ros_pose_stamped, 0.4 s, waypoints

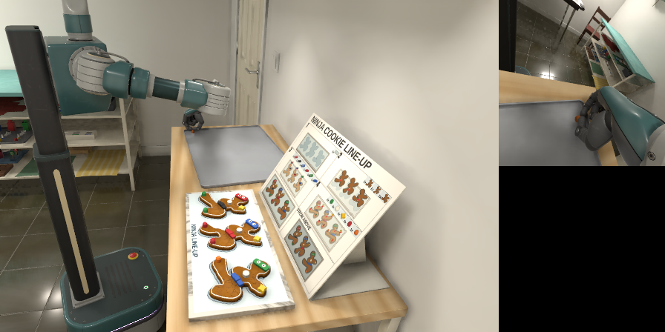R 448 81 10, -1 0 -100, -61 79 1, 0, tips 18 39 105, 19 55 108, 6 43 74, -10 40 66, -21 39 60. Base. Camera -67 -1187 554, 48 74 -46, 85 -52 5
pose: {position: {x: 0.4482, y: 0.0813, z: 0.0100}, orientation: {x: 0.321, y: -0.947, z: -0.003, w: 0.003}}
gripper: {position: 0.0000}
thumb: {thumb_x: 0.0176, thumb_y: 0.0394, thumb_z: 0.1054}
index: {index_x: 0.0186, index_y: 0.0555, index_z: 0.1077}
middle: {middle_x: 0.0063, middle_y: 0.0432, middle_z: 0.0739}
ring: {ring_x: -0.0098, ring_y: 0.0404, ring_z: 0.0663}
little: {little_x: -0.0213, little_y: 0.0391, little_z: 0.0597}
base: {forward: 0.0000, left: 0.0000, turn_left: 0.000}

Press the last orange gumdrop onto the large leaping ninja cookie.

pose: {position: {x: 0.4515, y: 0.0649, z: 0.0087}, orientation: {x: 0.321, y: -0.947, z: -0.003, w: 0.004}}
thumb: {thumb_x: 0.0176, thumb_y: 0.0370, thumb_z: 0.1074}
index: {index_x: 0.0181, index_y: 0.0556, index_z: 0.1077}
middle: {middle_x: 0.0062, middle_y: 0.0437, middle_z: 0.0743}
ring: {ring_x: -0.0099, ring_y: 0.0405, ring_z: 0.0657}
little: {little_x: -0.0207, little_y: 0.0386, little_z: 0.0597}
